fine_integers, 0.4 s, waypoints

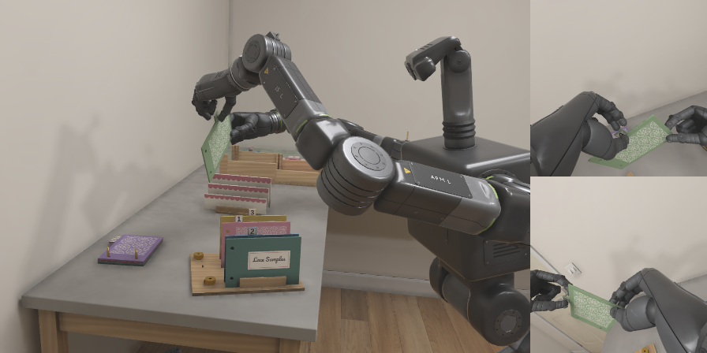R 540 -225 303, 45 85 -26, 89 -44 9, 0, tips 15 41 123, 24 52 125, 6 52 125, -10 42 56, -22 42 51. L 582 -128 359, -1 -58 -82, -91 34 -23, 13, tips 15 -33 124, 24 -61 126, 7 -61 125, -10 -42 63, -22 -40 57. Base. Camera 633 942 477, -15 -96 -23, -99 15 4
53965,-22492,30317,-17592,-11747,-14277,0,1520,4068,12340,2410,5204,12496,586,5197,12453,-1043,4220,5598,-2197,4180,5113,58213,-12757,35903,14689,-22755,7163,1317,1484,-3254,12399,2351,-6077,12561,664,-6066,12521,-1019,-4153,6329,-2209,-3987,5673,0,0,0

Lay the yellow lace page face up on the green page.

55142,-23880,27466,-18048,-10351,-13573,29,2123,8115,9739,1766,3054,11332,413,3240,11132,-1065,4247,5573,-2157,4176,5107,57707,-11700,36266,13675,-23748,6972,1356,1495,-3210,12383,2346,-6069,12562,662,-6075,12520,-1015,-3985,6573,-2090,-3957,5958,0,0,0
